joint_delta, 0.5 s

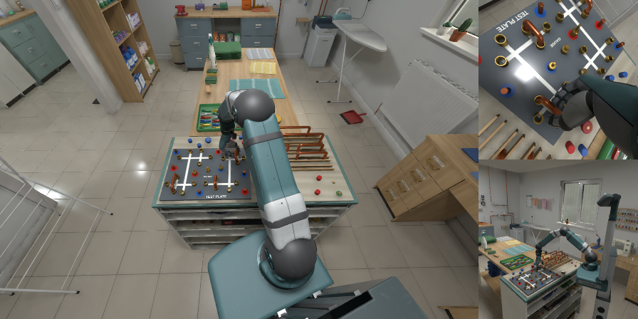R joints 2 48 85 48 -75, 596 -51 82, -18 -57 -80, 24 76 -60, 24, tips 15 27 124, 24 66 125, 6 67 125. Torso joints 727. Base. Head -21 51. Camera 11 146 792, 58 -22 -78, -35 -94 0

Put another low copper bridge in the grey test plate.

R508496506497500501t500500500i500500500m500500500 B500500500
